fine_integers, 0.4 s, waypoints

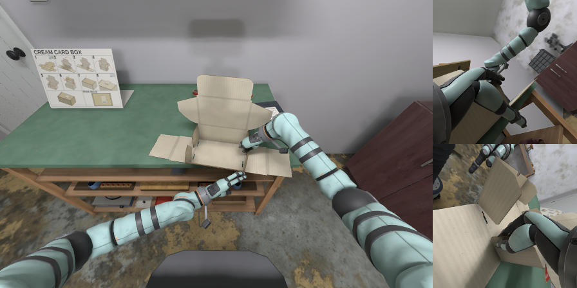R 546 -120 854, 26 3 -96, -13 99 0, 0, tips 11 30 104, 16 41 104, 2 39 104. L 392 -69 847, 41 -72 -55, -28 48 -83, 81, tips 13 11 103, 18 -89 104, 4 -89 106. Base. Head 1 44. Camera 127 1 1390, 65 1 -76, 1 -100 0
54616,-12019,85357,-1807,28706,231,0,1088,2991,10419,1602,4143,10433,216,3920,10356,39151,-6856,84663,-6644,24905,-13365,8060,1300,1091,10313,1764,-8883,10411,398,-8891,10571,0,0,0,124,7646

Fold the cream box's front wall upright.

54347,-11982,85257,-2750,28722,376,0,1407,4691,9821,1649,3334,10067,454,3242,9970,38641,-7769,84671,-7474,24445,-13093,8021,1310,1011,10307,1825,-8950,10404,306,-8987,10456,-3,5,4,121,7646
